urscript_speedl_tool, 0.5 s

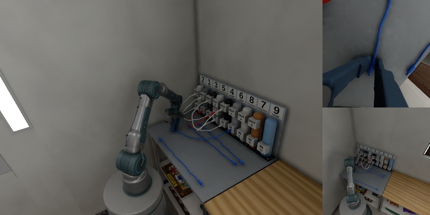R -23 854 1185, -21 95 -21, -68 -30 -67, 16. Base. Camera 867, -6 48 88, 99 13 0

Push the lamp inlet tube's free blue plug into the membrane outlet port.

speedl(in_tool([-0.001, -0.002, 0.006, 0.00, 0.00, 0.00]), a=5)
rq_move(227)
set_base([0.000, 0.000, 0.000])
